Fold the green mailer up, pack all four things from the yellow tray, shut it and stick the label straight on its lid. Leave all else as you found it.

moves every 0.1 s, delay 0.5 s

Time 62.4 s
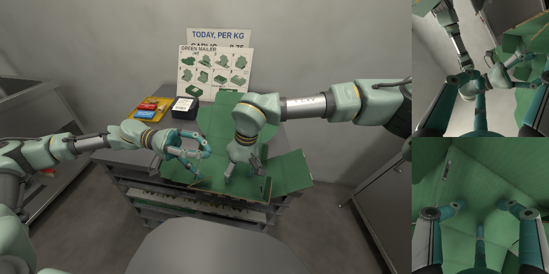C542 R527606327499600500402499522062t500461647i535524647m468518647e591529301 L501572314592497462503600499072t500616624i507496647m493496647e383568304 E511541

Rt500499501i500498502m496505501 L457477540498487496500
L451481540499491497500t500501499
Ri500497501 L448484538
Rt500501500i499496501 L444488529
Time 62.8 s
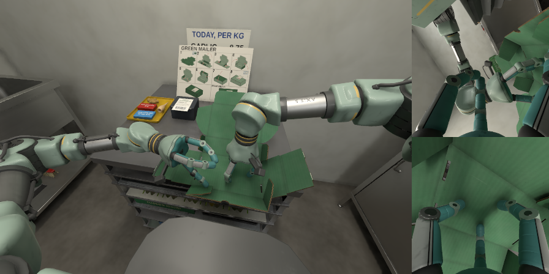C542 R527606327499600500402499522063t500460647i535523647m468518647e591529301 L503574311591499458501600500070t500612627i507496647m493496647e387570308 E511541

L443492518t500499501
Ri498495501 L457496508
Rt500502500i498494501 L476498503
Ri498493500
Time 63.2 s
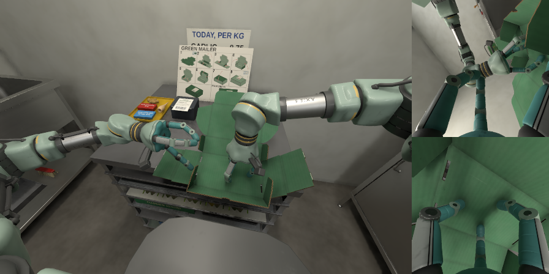C542 R527606327499600500402499522064t500460647i535523647m467519647e591529301 L490567324595495470505600499074t500618622i507496647m493496647e379566300 E511541

Rt500503499m498502500 L499499500
Ri497492499
Rt500504500
Ri496491500m499501501 Lt500498502i503498500m492495500
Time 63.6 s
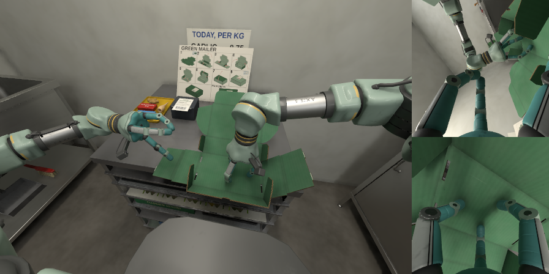C542 R527606327499600500402499522065t500459647i535522647m466520647e591529301 L474565330596494471506600499073t500617623i507496647m493496647e374563293 E511541

Rt500505500i497492500 Lt500501500
Rm499499501 Lt500501499m480488507
Ri497494501 Lm480488506
Rt500505500 Lm480488504
Ri498497501m500498501 Lm479488502
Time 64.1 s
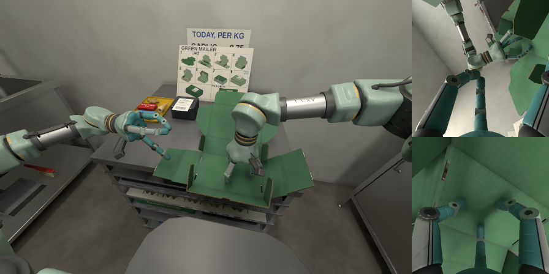C542 R527606327499600500402499522064t500460646i534521646m466521646e591529301 L472565330596494471506600499073t500617623i507496647m493496647e373563292 E511541

Rt500506500 Lm479488500
Ri499499501m500497501 Lm479488498
Rt500506499i499500501m501497501 Lm479488496
Ri500500501m501496501 Lm479488494
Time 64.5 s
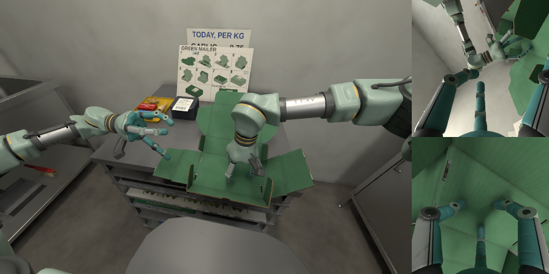C542 R528606327500600501402500522061t500460647i533517646m466521646e591529302 L472565330596494471506600499088t500617623i510494647m476486652e373563292 E511541

Rt500506499i500501501 Lm479488493
Ri500502502m501496501 Lm480488490
Rt500502500i500504502 Lm481489489
Lm482490487
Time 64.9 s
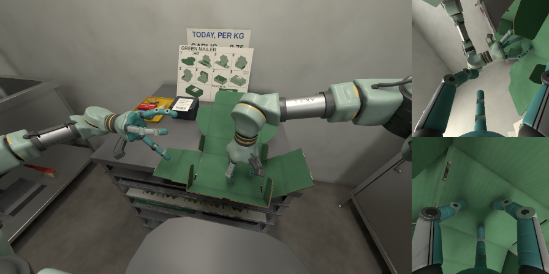C542 R528606327500600501402500522061t500461647i532516646m466521647e591528302 L472565331596494471506600499107t500617622i510494647m452472653e373563292 E511541

Rt500501500i500505501m502495500 L501500500498500501500m483490486
Rt500501500i501506501 L503506503491500505500m487492488
Rt500499500i501507501 L505513506482501509500
L507518508476501512500m496498496
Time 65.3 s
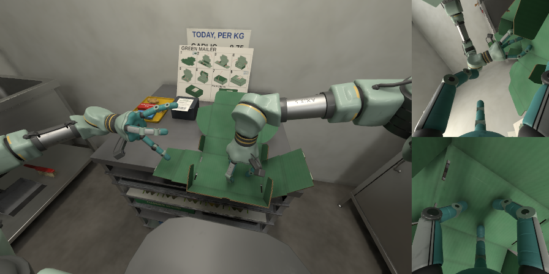C542 R527606327499600501402499521057t500465646i532515646m466520647e591529301 L472565331596494471506600499126t500617622i510494647m427458646e373563293 E511541

Ri501508502 L507520509472501513500
Rt500498501i501509502m503494501 L507521509471501513500
Ri501510502 L507522509471501513500t500499501
Rt500497501 L507522510471501514500t500497502
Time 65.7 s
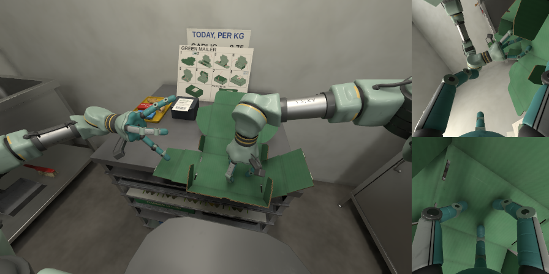C542 R527606327499600501402499521057t500465646i532515646m466520647e591529301 L472565331596495471504600496142t500617622i510494647m406446631e373563293 E511541

Rt500497501i502510502m503494500 L508522510472501514500
Rt500497501m503494500 L508521510472501514500t500496502
Rt500496501i503508502m503494500 L508521509471501514500e513497516
L509520507471501514500t500498501
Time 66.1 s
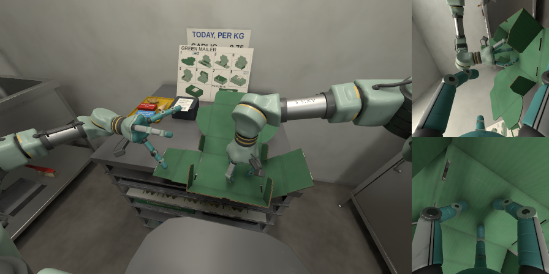C542 R527606327499600501402499521058t500465646i532516646m466520647e591529301 L474572333596499471491594468142t500617623i510494647m403444627e375563296 E511541

Rm503494500 L511520506473500514500
Rt500496501i503506502m503494500 L516521503480500510500
Ri503505502 L522522500
Rt500496501i503504502 L527523497
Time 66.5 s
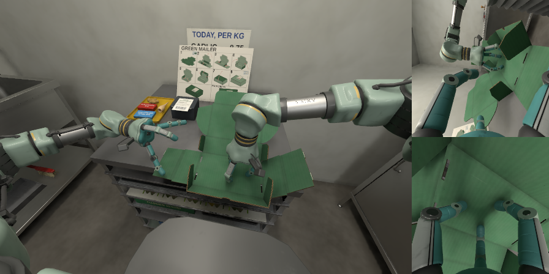C542 R527606327499600501402499521059t500464646i532519646m467520647e591529301 L476579337595504469477577441142t500613625i510494647m402444627e379564300 E511541

Rt500495502i503502503 L529521495
Rm502498500 L522515495
Ri503501502
Rt500494501i503500502m501500500
